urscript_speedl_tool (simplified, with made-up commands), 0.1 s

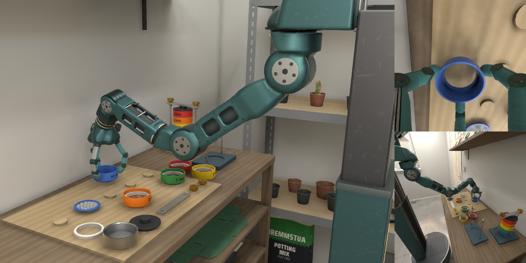R -291 455 1262, 0 100 0, 67 0 -74, 75, tips 0 -46 152, 40 23 152, -39 23 152. Base. Camera 509, 0 25 97, 100 -2 0

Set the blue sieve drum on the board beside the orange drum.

speedl(in_tool([-0.129, 0.157, -0.038, 0.00, 0.00, -0.08]), a=5)
rq_move(150)
set_thumb([0.000, 0.000, 0.000])
set_index([0.000, 0.000, 0.000])
set_middle([0.000, 0.000, 0.000])
set_base([0.000, 0.000, 0.00])
